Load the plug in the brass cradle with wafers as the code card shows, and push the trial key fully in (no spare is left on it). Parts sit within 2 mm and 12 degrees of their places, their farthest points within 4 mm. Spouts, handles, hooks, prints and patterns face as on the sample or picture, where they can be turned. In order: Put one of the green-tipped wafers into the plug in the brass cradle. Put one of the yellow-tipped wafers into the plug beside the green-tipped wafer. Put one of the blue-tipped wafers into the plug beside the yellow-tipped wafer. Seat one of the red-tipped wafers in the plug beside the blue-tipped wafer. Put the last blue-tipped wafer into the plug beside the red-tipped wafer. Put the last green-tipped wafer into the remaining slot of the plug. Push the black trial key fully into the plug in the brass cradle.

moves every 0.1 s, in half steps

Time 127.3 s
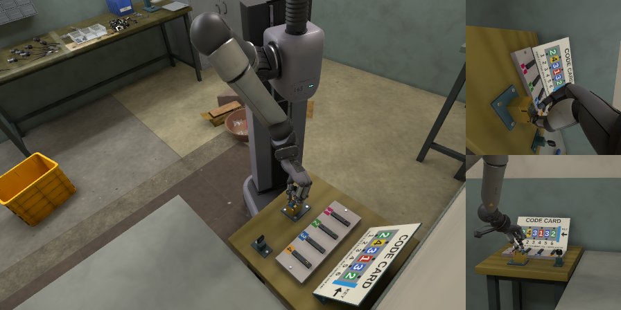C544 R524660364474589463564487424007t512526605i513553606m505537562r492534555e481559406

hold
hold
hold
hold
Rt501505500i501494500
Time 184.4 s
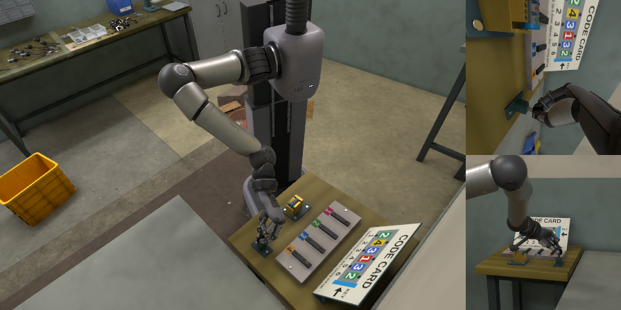C544 R500662338449570450567496426001t513533604i519547605m506546605r492535548e454586408

R502478501
R502468501r500501499
R502460504501500498500
R504458505507500493500
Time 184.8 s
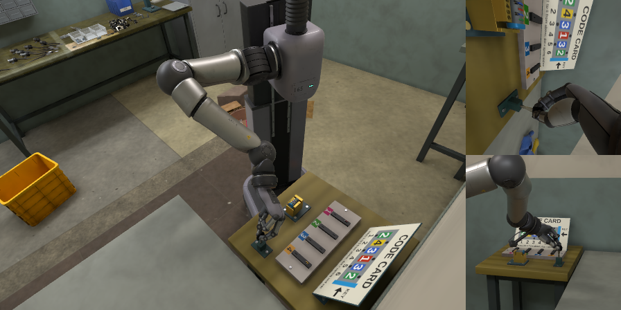C544 R500658338449570450567496426001t513533604i519547605m506546605r492536547e453584410

R504460508517500483500
R506472512530500472500
R510482517541500460500
R513490519548500453500
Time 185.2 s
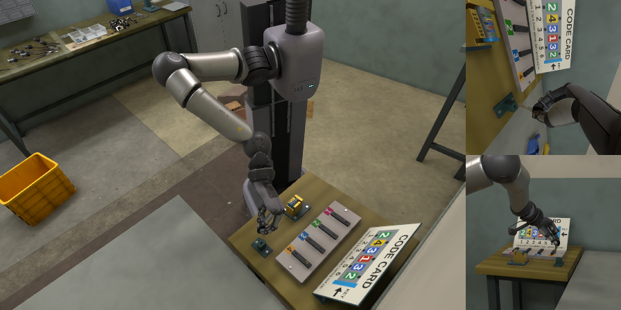C544 R501653340460583461567498426001t513533604i519547605m506546605r492536547e450581415

R515494521552500449500
R513496519551502446500e499482514
R513498517552504444500e480524510
R511504515551504443500
